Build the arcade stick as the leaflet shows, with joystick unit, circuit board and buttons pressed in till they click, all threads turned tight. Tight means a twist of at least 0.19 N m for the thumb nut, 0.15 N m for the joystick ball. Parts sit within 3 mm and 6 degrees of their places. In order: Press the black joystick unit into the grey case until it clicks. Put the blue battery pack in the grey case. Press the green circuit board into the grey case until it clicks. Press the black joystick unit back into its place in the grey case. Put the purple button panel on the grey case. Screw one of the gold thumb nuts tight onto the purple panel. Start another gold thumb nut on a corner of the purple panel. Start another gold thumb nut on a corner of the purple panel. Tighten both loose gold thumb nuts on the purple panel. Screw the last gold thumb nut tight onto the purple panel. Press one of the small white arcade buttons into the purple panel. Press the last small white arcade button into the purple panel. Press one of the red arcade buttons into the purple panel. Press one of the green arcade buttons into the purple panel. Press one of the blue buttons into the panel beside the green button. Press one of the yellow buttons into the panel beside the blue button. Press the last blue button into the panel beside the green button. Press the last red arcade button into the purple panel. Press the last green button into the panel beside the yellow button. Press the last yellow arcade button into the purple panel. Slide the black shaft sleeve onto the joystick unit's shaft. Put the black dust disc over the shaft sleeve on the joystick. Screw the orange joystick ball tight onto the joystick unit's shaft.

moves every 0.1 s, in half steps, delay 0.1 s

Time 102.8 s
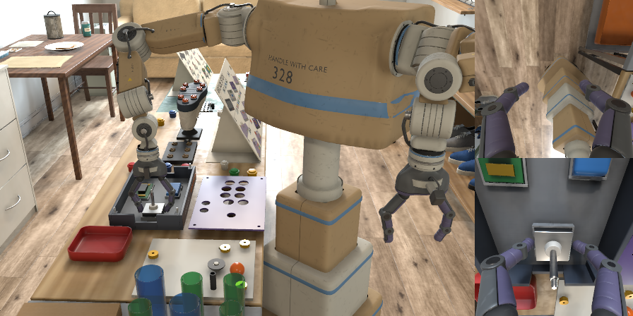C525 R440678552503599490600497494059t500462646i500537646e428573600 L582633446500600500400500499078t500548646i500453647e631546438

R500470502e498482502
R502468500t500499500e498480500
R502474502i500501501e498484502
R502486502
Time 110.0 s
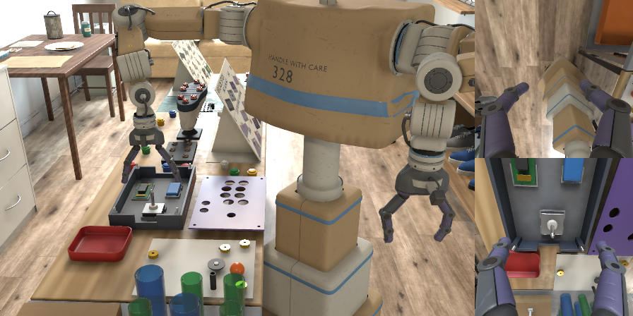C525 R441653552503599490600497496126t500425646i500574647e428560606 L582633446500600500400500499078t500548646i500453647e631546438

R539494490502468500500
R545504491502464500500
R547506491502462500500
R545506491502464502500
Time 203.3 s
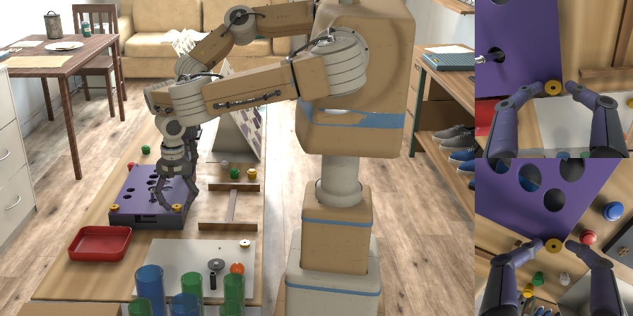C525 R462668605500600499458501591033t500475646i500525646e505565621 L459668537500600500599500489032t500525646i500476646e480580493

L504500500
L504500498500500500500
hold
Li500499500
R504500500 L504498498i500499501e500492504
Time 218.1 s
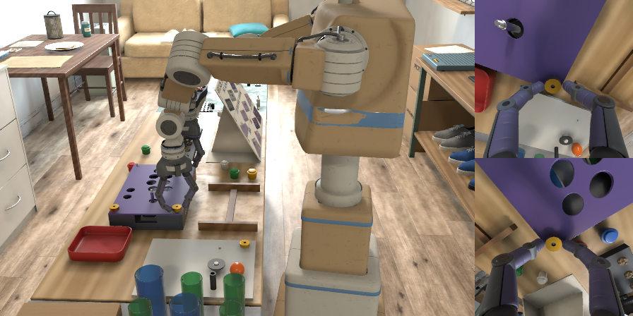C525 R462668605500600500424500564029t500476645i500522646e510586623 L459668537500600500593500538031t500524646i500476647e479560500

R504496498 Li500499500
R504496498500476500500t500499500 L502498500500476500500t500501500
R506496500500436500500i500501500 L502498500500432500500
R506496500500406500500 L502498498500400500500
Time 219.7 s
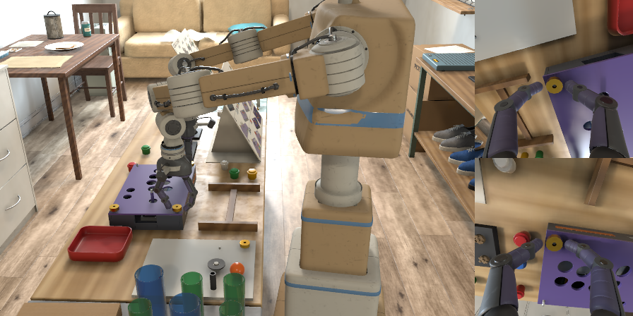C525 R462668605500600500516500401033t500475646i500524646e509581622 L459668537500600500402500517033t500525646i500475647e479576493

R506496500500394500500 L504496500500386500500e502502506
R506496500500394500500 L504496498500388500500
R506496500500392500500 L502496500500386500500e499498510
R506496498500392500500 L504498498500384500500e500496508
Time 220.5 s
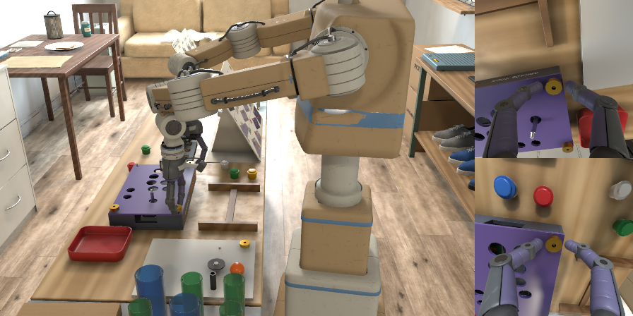C525 R462668605500600500597500522033t500475646i500524646e507576623 L459668537500600500499500400033t500525646i500475647e479577493

R504496500500392500500e494478496 L504496498500384500500e504502506
R506496500498392500500 L502498498500386500500e502496504
R506496500500392500500 L502496500500386502500
R504496500500396502500 L504496498500412500500e500496506
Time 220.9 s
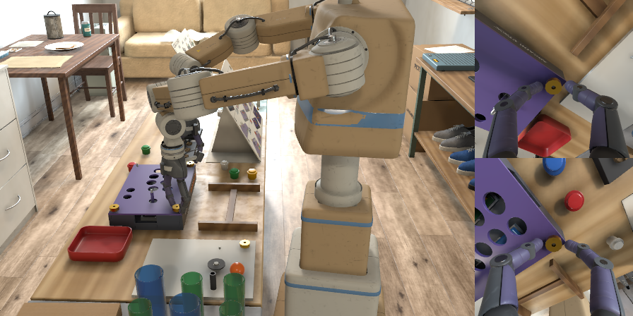C525 R462668605500600500561500579033t500475646i500524646e506572623 L459668537500600500566500425033t500525646i500475647e479577493

R504496500500392500500 L504498498500454500500
R504496500500418500500
R504496500500458500500
L504496498502500500500
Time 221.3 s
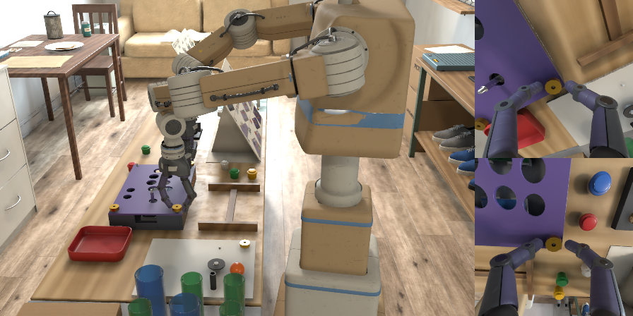C525 R462668605500600500499500600033t500475646i500524646e506568623 L459668537500600500585500448033t500525646i500475647e479576494

hold
L502498498500500500500
hold
hold
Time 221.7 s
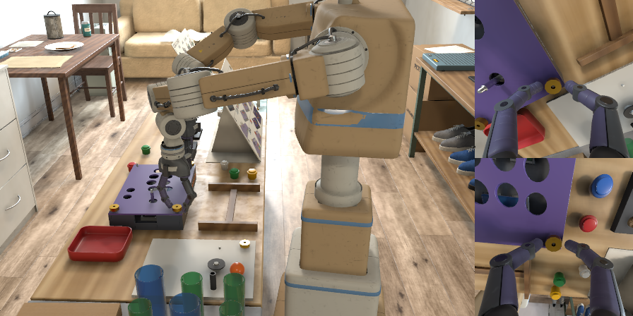C525 R462668605500600500499500600033t500475646i500524646e506568623 L459668537500600500585500448033t500525646i500475647e479576493

L504496500
hold
Rt500504500i500496500 Lt500495500i500505500
hold
Rt500504500i500496500 Lt500495500i500505500
Rt500504500i500496500 Lt500495500i500505500
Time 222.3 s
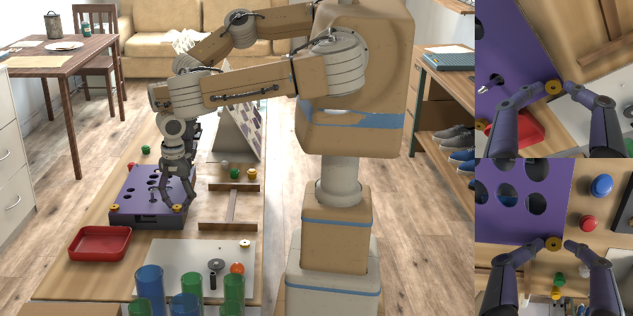C525 R462668605500600500499500600027t500478646i500522646e506568623 L459668537500600500585500448027t500521646i500478647e479576493

Rt500504500i500496500 Lt500495500i500505500
Rt500499500i500496500 Lt500498500i500500499
Rt500502499i500497499 Lt500496498i500508497
Rt500507497i500490496 Lt500491496i500515494
Rt500513495i500484493 Lt500487495i500521492
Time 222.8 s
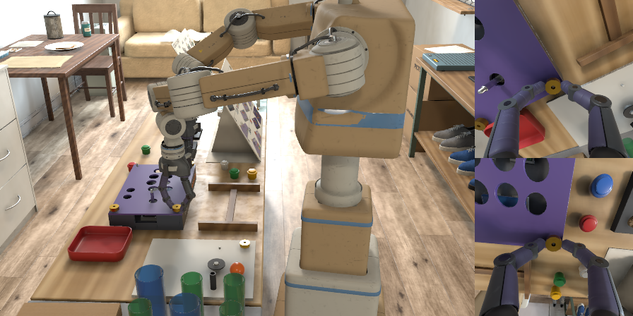C525 R462668605500600500499500600022t500480646i500518646e506568623 L459668537500600500585500448021t500518646i500481646e479576493

Rt500514495i500482493 Lt500488495
R504496500500506500500 L502496498500506500500t500488495
R504496500500544500500t500512496 L502496498500544500500i500519493
R504496500500584500500 L502496498500584500500
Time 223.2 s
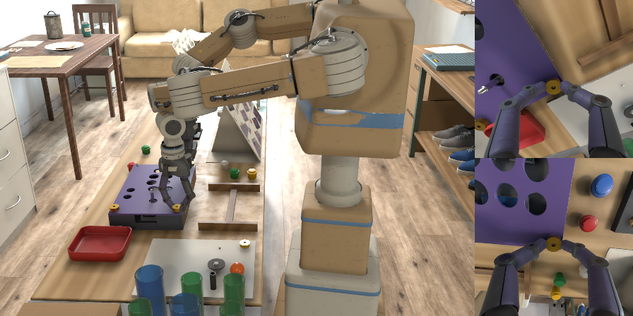C525 R462668605500600500500500600019t500481645i500517646e506568623 L459668537500600500585500447019t500517646i500482646e479576493

R504496500500604500500 L502496498500606500500
R504496500500608500500 L502496498500610500500
R506496500500610500500 L502496500500610500500
R506496500500608500500 L502496500500608500500e501476512
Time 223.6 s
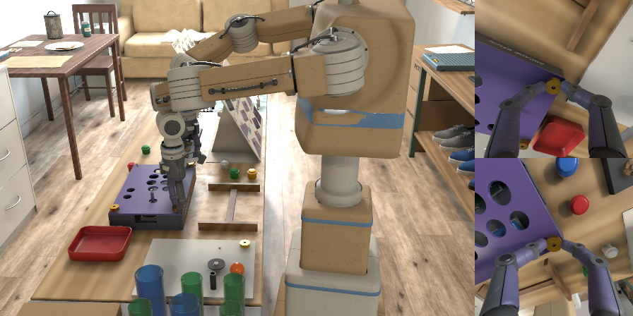C525 R462668605501600500563500578019t500482645i500518646e506572623 L459668537500600500531500405019t500517646i500482646e478573494

R506496500502608500500 L502496500500608500500
R506496500502610500500 L502496500500610500500
R506496500500608500500 L502496500500608500500
R506496500500608500500 L502496500500610500500e503474518
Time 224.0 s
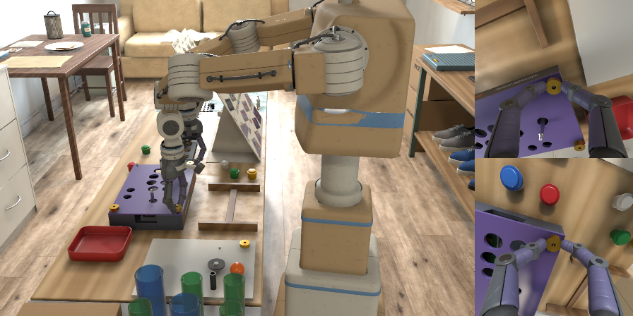C525 R462668605500600500599500510019t500481646i500517646e507575623 L459668537500600500455500410019t500518646i500483646e478568496

R506496500500606500500 L504496500500608500500
R506496500500610500500 L504496502500610500500e503490512
R506496500500608500500 L504496502500608500500e502506504
R506496500500610500500 L504496502500610500500e502508502
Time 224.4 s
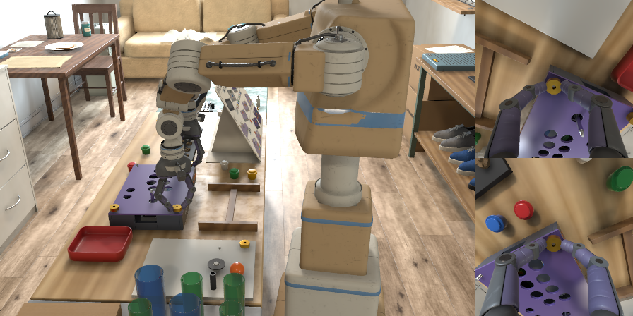C525 R462668605500600500578500437019t500481646i500517646e508578623 L459668537500600500405500469019t500518646i500483646e478564498

R506496500500608500500 L504496502500610500500e502506504
R506496500500608500500 L504496502500608500500e502506504
R506496500500610500500 L506498502502610500500
R506496500500610500500 L506498500502610500500e500500502
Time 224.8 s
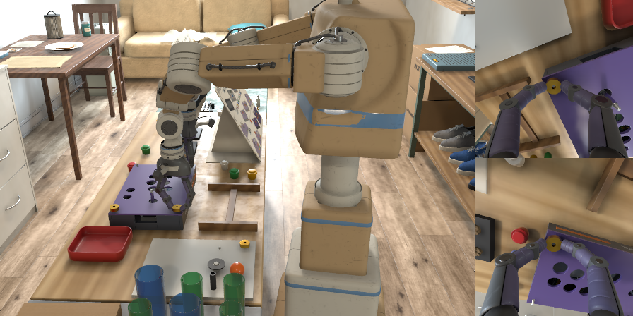C525 R462668605500600500510500401019t500482646i500517646e508581623 L459668537500600499411500545019t500518646i500482646e478564498

R506496500500606500500 L506496500500608500500e500508502
R506496500500610500500 L506496500500604500500
R506496500500610500500 L506496500500566500500
R506496500500602500500 L506496500500526500500
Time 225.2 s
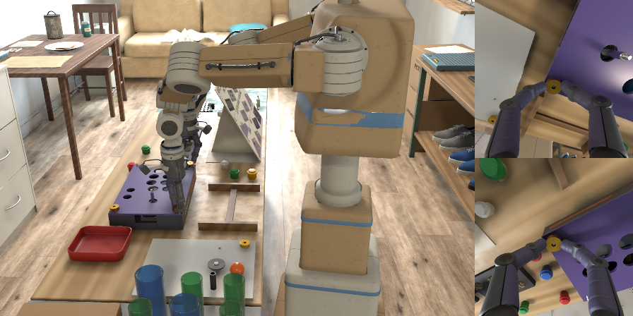C525 R462668605500600500430500429020t500481646i500518646e509583622 L459668537500600500474500597019t500518646i500482646e478563498

R506496500500566500500
R506496498500526500500
hold
hold
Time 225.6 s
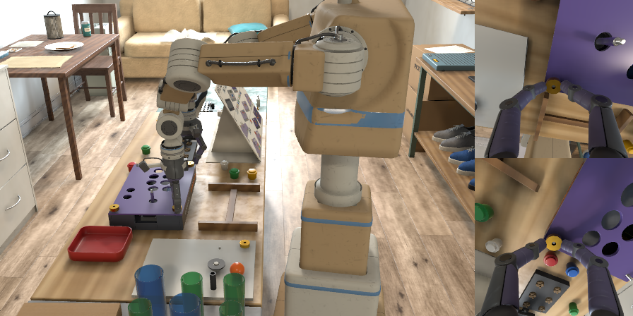C525 R462668605501600500408501462020t500481646i500517646e509583622 L459668537500600500480500598019t500518646i500482646e478563498

Rt500516493i500478490 Lt500484493i500523490
R506496496500504502500t500525487i500465480 L506498500500504500500t500474487i500536480
R506496498500528502500t500531483i500459473 L504498500500530500500t500469483i500543473e502510502
R506496498500556500500t500531483i500458473 L504496500500560500500t500469483i500544472e500512502
R506496496498570500500i500459474 L504496498500574500500e500512500
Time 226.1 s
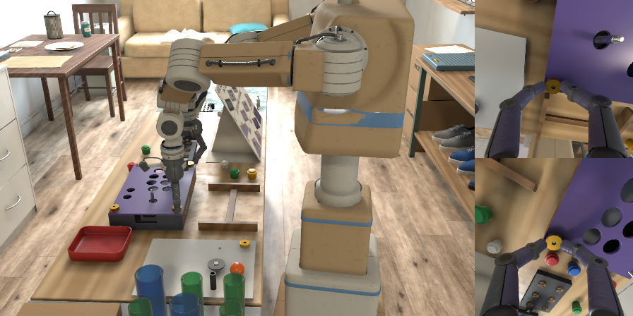C525 R462668606500600501405500469017t500482645i500516645e510584623 L459668538500600500488500599018t500516645i500482646e478563499

R506494494498568500500 L504496498500572500500i500544471
R506496496500544500500 L504496498500548500500
hold
hold
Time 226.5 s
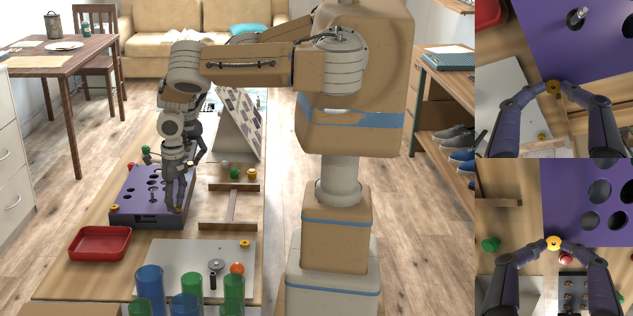C525 R462668605501600500401501512017t500483645i500516645e510584622 L459668538500600500533500595018t500516645i500482646e479564499

hold
R506496498500528502500
R506496500500550502500
R506496500500542500500
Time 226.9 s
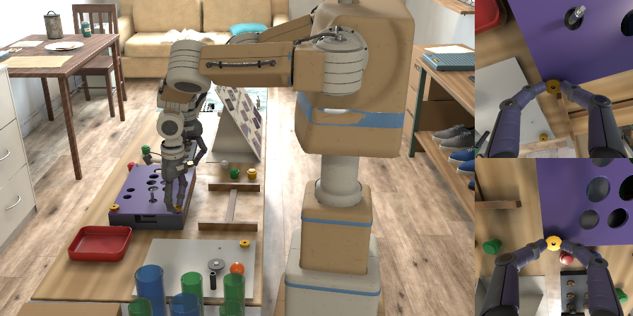C525 R462668605500600500402500519017t500483645i500516645e510585623 L459668538500600500533500594018t500516645i500482646e478564499

hold
hold
hold
hold
R506494500
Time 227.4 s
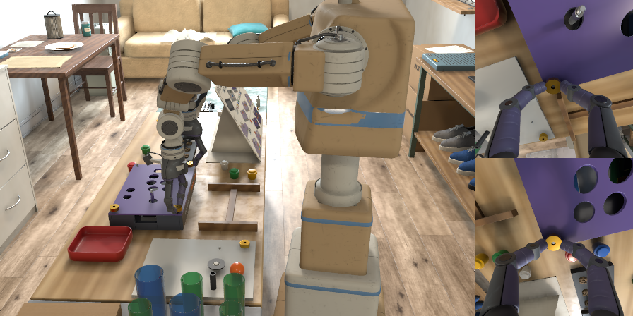C525 R462668605500600500406500535017t500483645i500516645e510585623 L459668538500600500533500594018t500516645i500482646e478564499

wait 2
Rt500523489i500467483 Lt500476488i500535481
Rt500508497i500488496 Lt500492497i500513496
Rt500499500i500501500 Lt500501500i500499500
Rt500497500i500503500 Lt500503500i500497500
Rt500496500i500504500 Lt500504500i500496500
Rt500493500i500507500 Lt500508500i500493500
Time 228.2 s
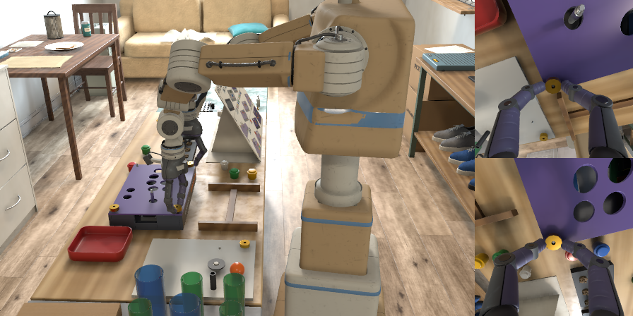C525 R462668606500600500407500536023t500480645i500519646e510585623 L459668538500600500534500594024t500520646i500479647e478563498

Lt500508500
Rt500496501 Lt500505500i500496500
Ri500502501 Li500499500
hold
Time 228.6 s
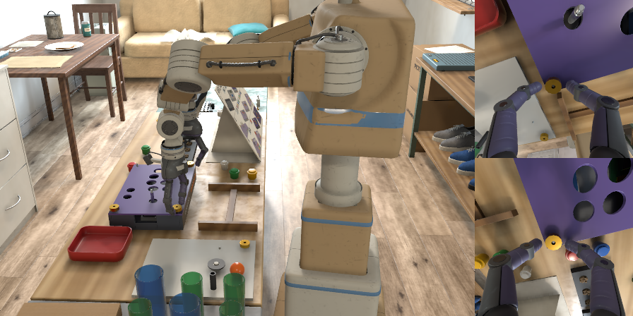C525 R462668605500600500407500536036t500473646i500526646e510585623 L459668538500600500534500594038t500527646i500473647e478563498

R504492498500500502500 L502494500
R502478498e492476504 L502480500
R504464498e485454509 L502464498
R508456500e485448513 L502456498
R510456503e489458511 L504458498
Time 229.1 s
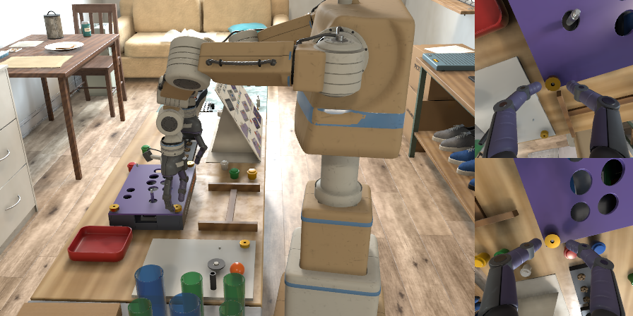C525 R462663605499600500407499536037t500473646i500526647e508579626 L459664538500600500534500594038t500527646i500473647e478559497

R508470502e492476502 L504472498
Re496490496
hold
hold
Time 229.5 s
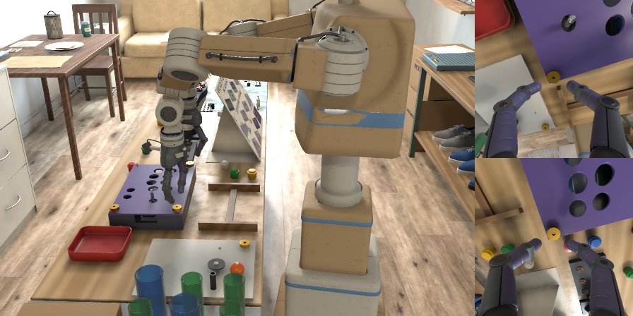C525 R462659606500600500407500536037t500473646i500526647e508576628 L459659538500600500534500594038t500527646i500473647e478557496

hold
hold
R506498498
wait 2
R504496498
hold
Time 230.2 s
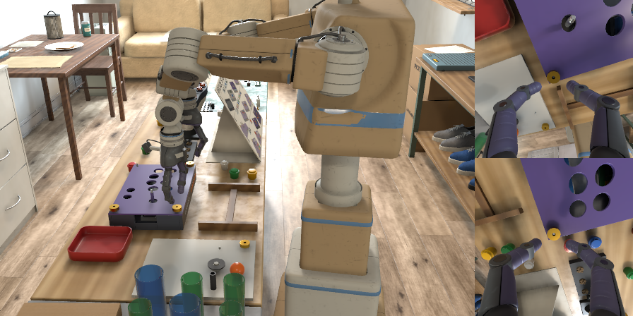C525 R462659605500600500407500536037t500473646i500526647e508576627 L459659538500600500534500594038t500527646i500473647e478557496

hold
R522494501500494500500e503496518 L519500491500490500500
R542490504500488500500e506494542 L535504480500480500500
R560488509500484500500e513492561 L550506471500474500500
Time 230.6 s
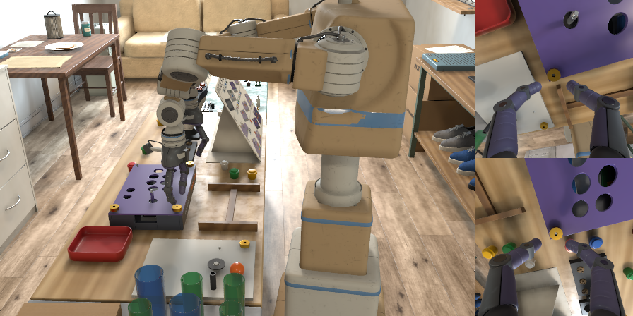C525 R464658605500600500406500534037t500473646i500526647e508575629 L461660536500600500530500595038t500527646i500473647e478557496

R569488514500480498500e520490565 L558508467500468500500
R579484519500474498500e522478567 L560508465500464500500
R589482525500470498500e524464569 L562510462500464500500
R596482534500468498500e530454572 L564512462500464498500
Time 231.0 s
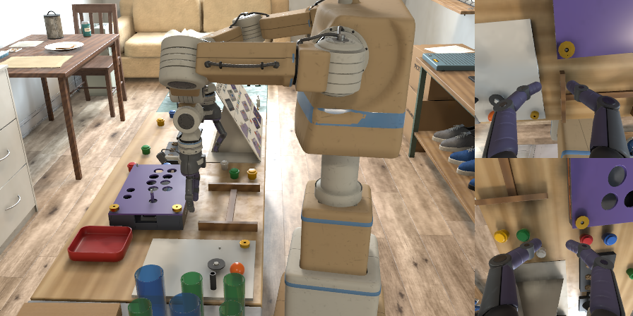C525 R479656609499600501402499518037t500473646i500526647e512573643 L473662529499600500506500600038t500527646i500473647e476559487

R596482538500468498500e534446568 L564510464500464498500
R594480543498468498500e536440562 L564510464500462500500
R593480549498468496500e541440560 L564512462500462500500
R587478555500468498500e549456559 L562510464500464500500e501514486
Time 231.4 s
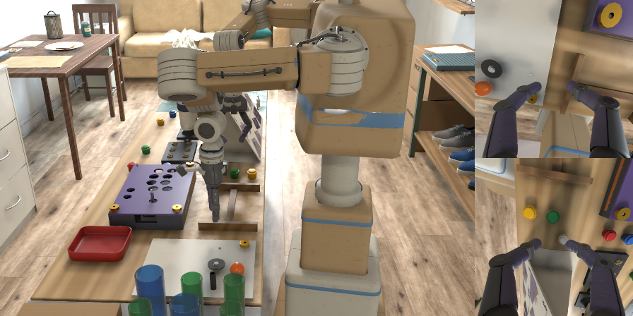C525 R499653617499600500400499495037t500473646i500526647e519562658 L486664522500600500480500598038t500527646i500473647e476563480

R583482559500468498500e559478561 L562512462500464500500e501524480
R579482563500468498500 L558508465500466500500e503530480
R574482566500468498500 L554508467500468498500e505528484
R566482566500468498500 L546508473500474498500
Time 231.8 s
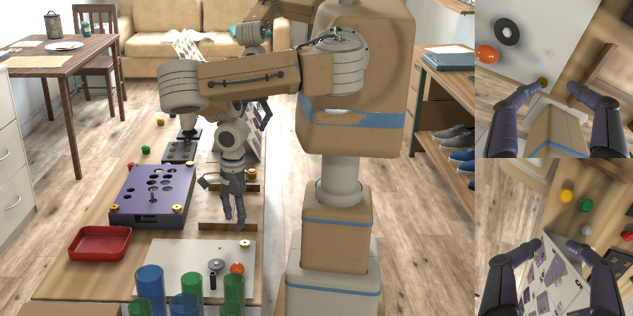C525 R515649630499600500404499472037t500473646i500526647e532556672 L498667515499600501456499590038t500527646i500473647e476567476

R558482563500472498500 L535506480500480500500
R547486557502476498500 L519502489
R537488548502480498500 L508498494
R528490538500484498500 L502498496
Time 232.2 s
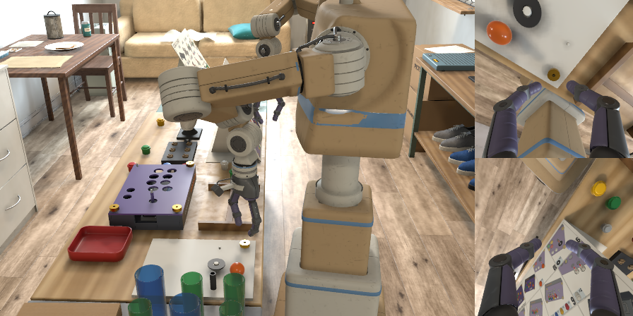C525 R527646643500600500411500454037t500473646i500526647e551555683 L504668511499600501446499584038t500527646i500473647e476571475

R520492527500488500500
R513494515502494500500
hold
hold
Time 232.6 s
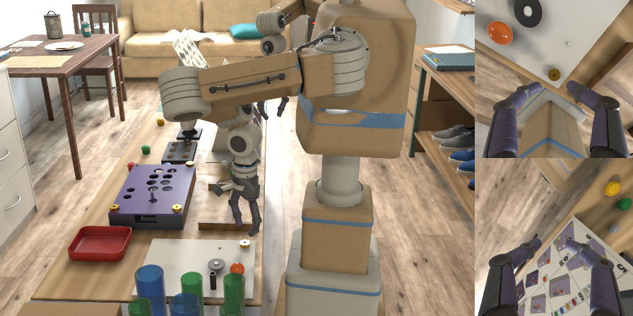C525 R530645648500600500415500447037t500473646i500526647e561556686 L504668511500600500446500584038t500527646i500473647e476571474

hold
hold
hold
R498498498
hold
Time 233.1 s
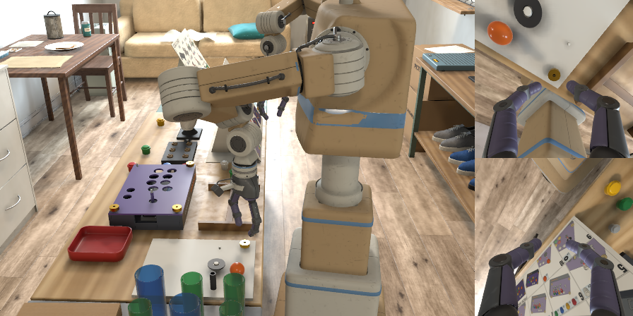C525 R530645648500600500415500448037t500473646i500526647e560556686 L504668511500600500446500584038t500527646i500473647e476571475

L500500496
hold
L502498498
L502500498
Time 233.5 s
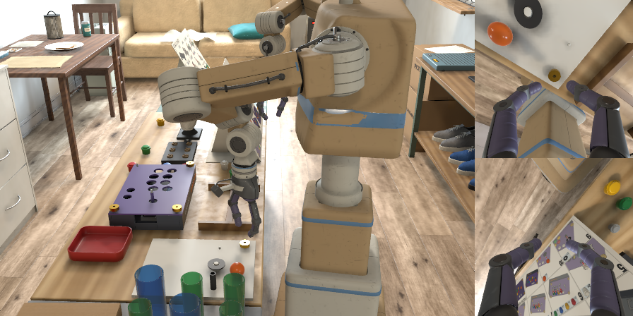C525 R530645648500600500415500448037t500473646i500526647e560556686 L504669511500600500446500584038t500527646i500473647e476571474

L502516498
L502534498500498500500
L502544498
L502542498500500500500
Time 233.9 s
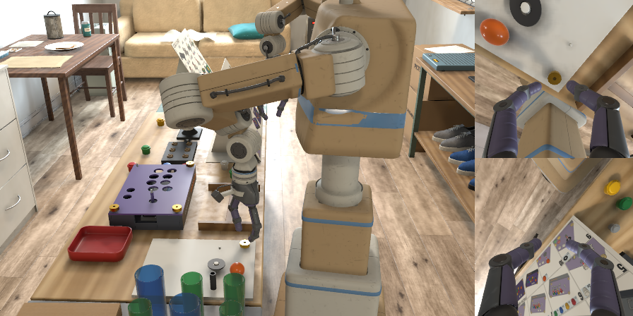C525 R530645648500600500415500448037t500473646i500526647e560556686 L504673511500600500445500584038t500527646i500473647e477574474

L504532498
L502518498
L502506498
L502500498
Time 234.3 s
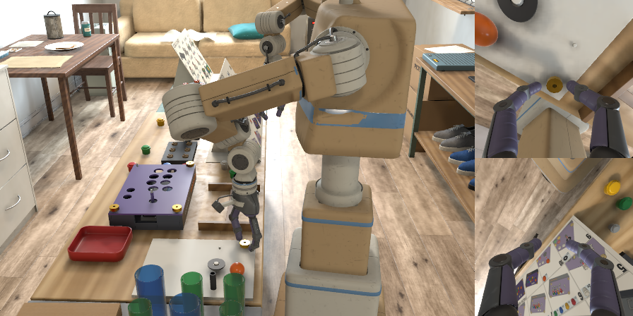C525 R530645648500600500415500448037t500473646i500526647e560556686 L504680511500600500445500584038t500527646i500473647e478579474

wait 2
Lt500496501i500506500
hold
Lt500495500i500506500
Lt500494500i500506500
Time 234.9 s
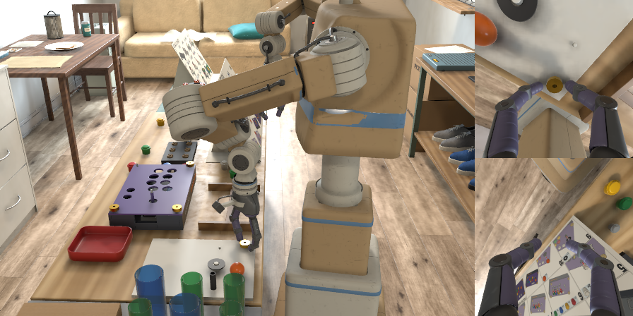C525 R530645648500600500415500448037t500473646i500526647e560556686 L504680511500600500445500584031t500524646i500477647e478580474

Lt500494500i500506500
Lt500494500i500506500
Lt500497498i500505498
Lt500492497i500512495
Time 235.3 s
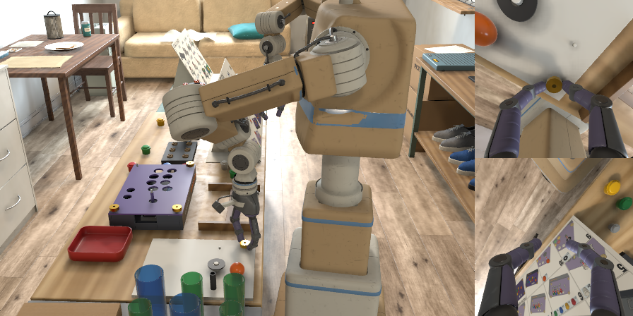C525 R530645648500600500415500448037t500473646i500526647e560556686 L504680511500600500445500584022t500520647i500481648e478580474

Lt500488495i500519492
Lt500486495i500520492
hold
L502494498
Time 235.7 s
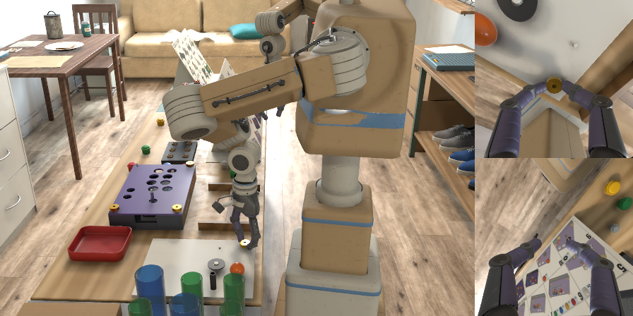C525 R530645648500600500415500448037t500473646i500526647e560556686 L504680511500600500445500584019t500519646i500483646e478580474

L502486498
L500476498
L496476498500492500500
L484482497500476500500
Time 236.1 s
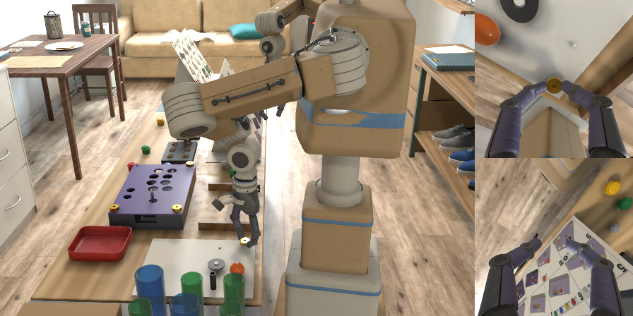C525 R530645648500600500415500448037t500473646i500526647e560556686 L504677511500600500445500583019t500519646i500483646e478577474

L478488495500466500500
L474490493500462500500
L474490493500462500500
L474490495500460500500e499486488
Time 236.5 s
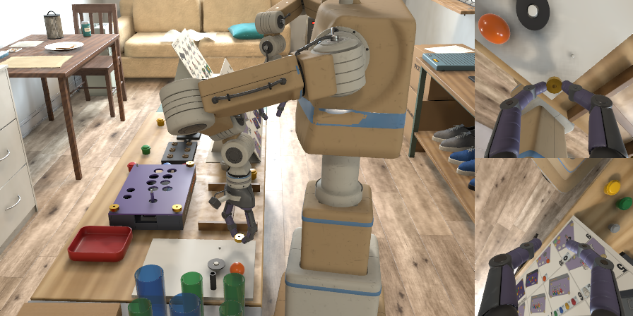C525 R530645648500600500415500448037t500473646i500526647e560556686 L500675510500600500429500570019t500519646i500483646e477576471

L474490495500460500500
L474490495500460500500
L474490495500462500500
L474490495500462502500
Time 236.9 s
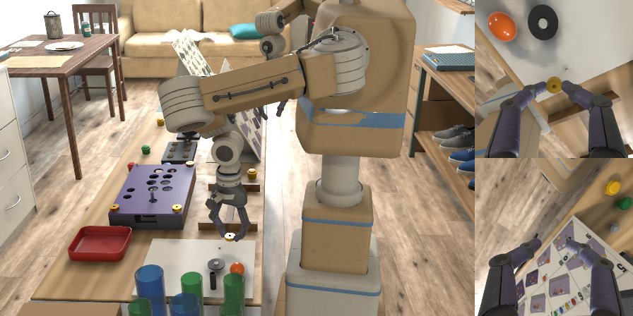C525 R530645648500600500415500448037t500473646i500526647e560556686 L494673510500600500412501547019t500519646i500483646e477573468

L474490495502462502500
L476490495502462500500
L474490493500460500500
L474490495500460500500
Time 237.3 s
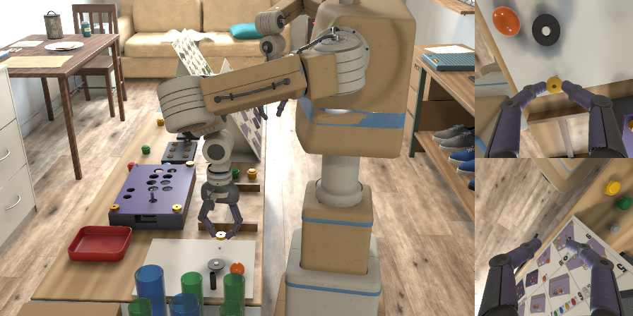C525 R530645648500600500415500448037t500473646i500526647e560556686 L488671509500600500402500521019t500519646i500483646e478572465

L474490495500462500500
L474488495500462500500
L474490495500462500500
L474490495500462500500
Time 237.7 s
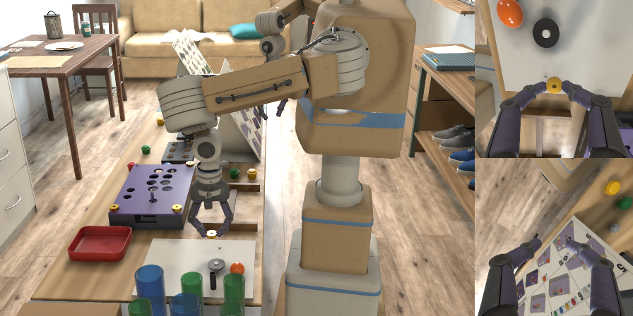C525 R530645648500600500415500448037t500473646i500526647e560556686 L483670508500600500400500493019t500519646i500483646e478571463

L476490493500462502500e500494496
L476490493500460502500e498488498
L474490495500460500500e500494496
L472490494500460500500e500498498
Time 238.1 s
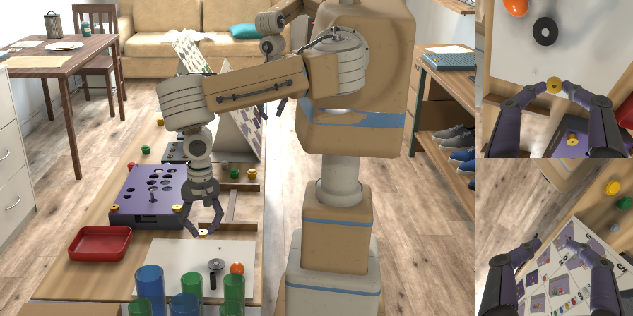C525 R530645648500600500415500448037t500473646i500526647e560556686 L477668507500600500406500465019t500519646i500483646e478570462

L474490495500462500500
L476490495500462502500
L474488495500462500500
L474490495500460500500
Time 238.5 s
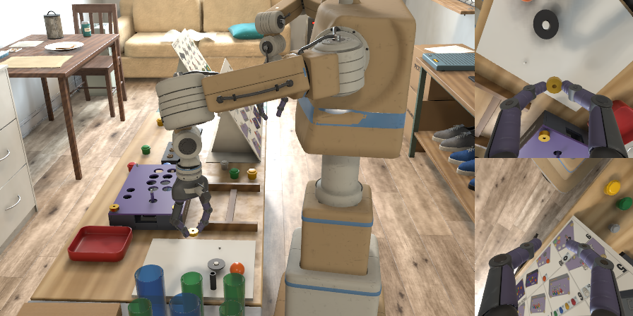C525 R530645648500600500415500448037t500473646i500526647e560556686 L471667506500600500420500440019t500519646i500483646e478569461

L474490495500460500500
L476490495500462502500
L476488495500462502500
L476490493500462500500
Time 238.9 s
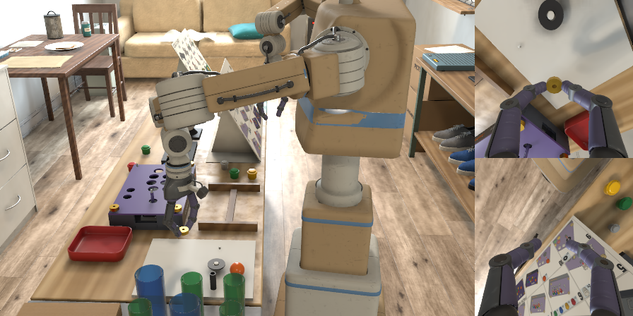C525 R530645648500600500415500448037t500473646i500526647e560556686 L466665506500600500440500420019t500519646i500483646e478569461

L474490495502462500500
L474490495502462502500
L474490495500462502500
L476490495500462500500
